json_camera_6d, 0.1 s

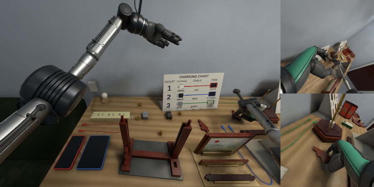R 657 155 671, 2 60 80, 100 -2 -1, 25, tips 15 18 124, 15 73 125, 6 44 71, -10 40 64, -21 39 58. L 148 -217 407, 80 57 -19, -45 36 -82, 33, tips 15 -23 124, 24 -71 125, 6 -71 126, -10 -40 66, -22 -40 59. Base. Head 0 30. Camera 1335, 0 -81 -59
{"right": {"position": [0.657, 0.155, 0.671], "rotation": [-0.009, -0.798, 0.602, 1.000, -0.019, -0.010], "gripper": 0.025, "thumb": [0.015, 0.018, 0.124], "index": [0.015, 0.073, 0.125], "middle": [0.006, 0.044, 0.071], "ring": [-0.010, 0.040, 0.064], "little": [-0.021, 0.039, 0.058]}, "left": {"position": [0.148, -0.217, 0.407], "rotation": [0.396, -0.741, -0.542, -0.447, 0.360, -0.819], "gripper": 0.033, "thumb": [0.015, -0.023, 0.124], "index": [0.024, -0.071, 0.125], "middle": [0.006, -0.071, 0.126], "ring": [-0.010, -0.040, 0.066], "little": [-0.022, -0.040, 0.059]}, "base": [0.000, 0.000, 0.000], "head": [0.000, 0.524]}

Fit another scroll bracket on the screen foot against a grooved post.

{"right": {"position": [0.657, 0.155, 0.671], "rotation": [-0.009, -0.799, 0.602, 1.000, -0.019, -0.011], "gripper": 0.010, "thumb": [0.016, 0.034, 0.121], "index": [0.017, 0.057, 0.122], "middle": [0.006, 0.044, 0.068], "ring": [-0.010, 0.040, 0.062], "little": [-0.020, 0.040, 0.055]}, "left": {"position": [0.147, -0.217, 0.406], "rotation": [0.396, -0.741, -0.542, -0.447, 0.360, -0.819], "gripper": 0.033, "thumb": [0.015, -0.022, 0.124], "index": [0.024, -0.071, 0.125], "middle": [0.006, -0.071, 0.125], "ring": [-0.010, -0.040, 0.066], "little": [-0.022, -0.040, 0.059]}, "base": [0.000, 0.000, 0.000], "head": [-0.001, 0.524]}
